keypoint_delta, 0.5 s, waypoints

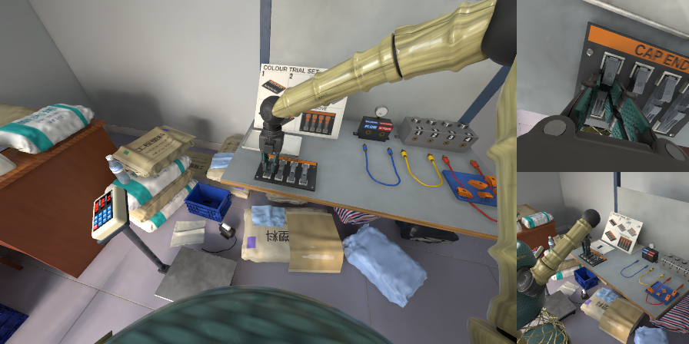R 45 517 565, -1 100 0, 96 1 -26, 19. Head 13 45. Camera 546, 0 70 71, 100 0 0

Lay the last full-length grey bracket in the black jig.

R500501500489499503512499496
